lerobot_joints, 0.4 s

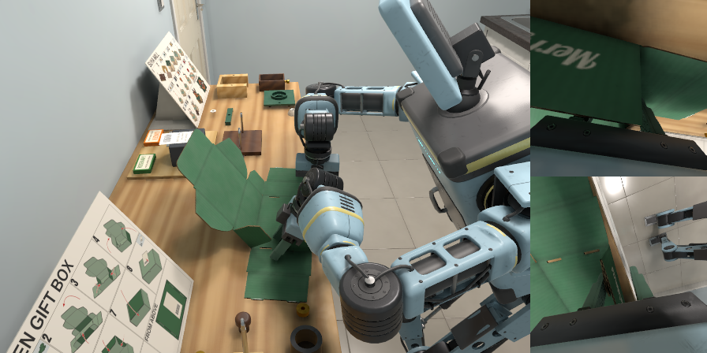R joints 108 33 -76 121 87 -101 4, 400 -106 45, 0 1 -100, -99 12 0, 40. L joints 108 27 -86 115 52 -88 80, 514 55 18, 49 -7 -87, 13 99 0, 59. Torso joints 388. Base. Camera 521 814 729, 1 -83 -56, -100 1 -4
{"right_j1.pos": 107.9, "right_j2.pos": 32.9, "right_j3.pos": -76.1, "right_j4.pos": 121.4, "right_j5.pos": 86.8, "right_j6.pos": -100.8, "right_j7.pos": 4.3, "right_grip.pos": 36, "left_j1.pos": 108.1, "left_j2.pos": 26.6, "left_j3.pos": -86.3, "left_j4.pos": 115.1, "left_j5.pos": 52.0, "left_j6.pos": -87.9, "left_j7.pos": 80.3, "left_grip.pos": 54, "t1.pos": 387.8, "forward.pos": 0.0, "left.pos": 0.0, "turn_left.pos": 0.0}

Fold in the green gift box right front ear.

{"right_j1.pos": 108.1, "right_j2.pos": 32.1, "right_j3.pos": -76.2, "right_j4.pos": 119.0, "right_j5.pos": 86.7, "right_j6.pos": -101.0, "right_j7.pos": 2.6, "right_grip.pos": 6, "left_j1.pos": 106.5, "left_j2.pos": 26.4, "left_j3.pos": -88.0, "left_j4.pos": 113.2, "left_j5.pos": 50.0, "left_j6.pos": -85.9, "left_j7.pos": 79.9, "left_grip.pos": 54, "t1.pos": 386.9, "forward.pos": 0.0, "left.pos": 0.0, "turn_left.pos": 0.0}
